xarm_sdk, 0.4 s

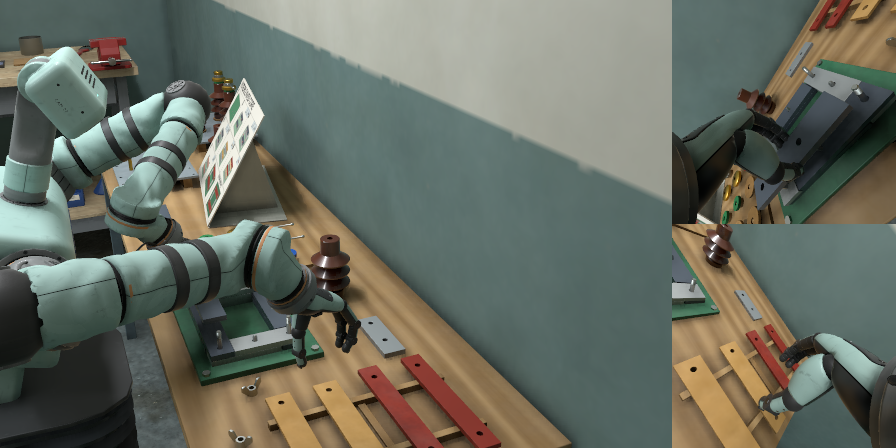R 451 -373 950, 0 1 -100, 97 26 0, 54, tips 12 6 105, 18 72 105, 4 72 106. L 359 -22 882, 1 15 -99, -100 1 -1, 34, tips 12 -17 104, 17 -63 105, 3 -64 105. Base. Camera 170 -1143 1493, 34 85 -40, 93 -37 -2
right.set_servo_cartesian([451.1, -373.3, 950.0, 179.9, -0.4, 105.1])
right.set_gripper_position(564)
right.move_thumb(12.5, 5.9, 104.6)
right.move_index(18.1, 71.8, 105.3)
right.move_middle(3.8, 72.2, 105.6)
left.set_servo_cartesian([358.5, -22.1, 882.4, -179.4, 8.9, -90.7])
left.set_gripper_position(355)
left.move_thumb(12.3, -17.2, 104.4)
left.move_index(17.4, -63.3, 105.1)
left.move_middle(3.4, -63.6, 105.2)
base.move(0.0, 0.0, 0.0)

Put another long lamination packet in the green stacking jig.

right.set_servo_cartesian([450.9, -373.2, 950.1, 179.9, -0.3, 105.1])
right.set_gripper_position(571)
right.move_thumb(12.6, 5.3, 104.6)
right.move_index(18.1, 72.0, 105.3)
right.move_middle(3.9, 73.0, 105.6)
left.set_servo_cartesian([358.7, -21.9, 878.4, -179.7, 8.6, -90.7])
left.set_gripper_position(197)
left.move_thumb(13.1, -43.3, 96.3)
left.move_index(17.0, -46.7, 101.0)
left.move_middle(3.8, -54.2, 103.0)
